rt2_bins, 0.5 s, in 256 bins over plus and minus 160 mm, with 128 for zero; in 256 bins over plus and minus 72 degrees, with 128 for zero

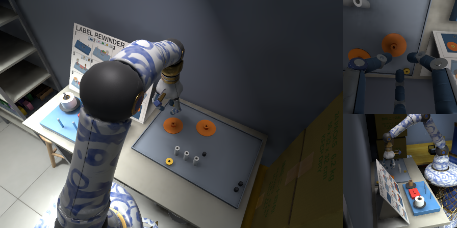R 499 -142 130, -1 0 -100, 74 67 0, 32, tips 0 -24 146, 21 12 146, -21 12 146. Camera -12 -192 756, 61 5 -79, 12 -99 4

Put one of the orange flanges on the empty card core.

0 132 112 69 128 128 129 196 128 128 128 128 128 128 128 128 128
